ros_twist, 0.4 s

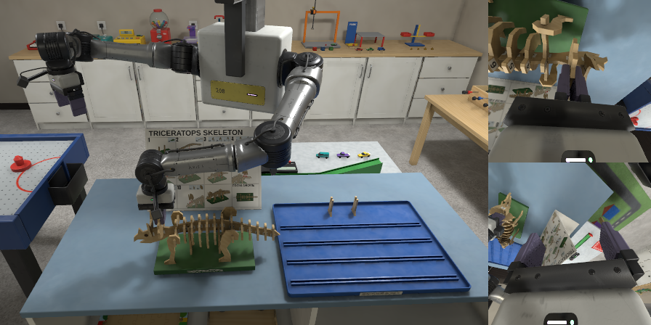R 463 -388 420, 0 0 -100, -40 -91 0, 94. L 562 -62 161, 0 1 -100, 40 -92 0, 6. Base. Camera 1171 410 813, -80 -28 -53, -34 94 0

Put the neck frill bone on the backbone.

right_twist: {linear: {x: 0.000, y: 0.000, z: 0.000}, angular: {x: 0.00, y: 0.00, z: 0.00}}
right_gripper: {position: 0.094}
left_twist: {linear: {x: 0.000, y: 0.000, z: 0.010}, angular: {x: 0.00, y: 0.00, z: 0.00}}
left_gripper: {position: 0.021}
cmd_vel: {linear: {x: 0.000, y: 0.000}, angular: {z: 0.000}}
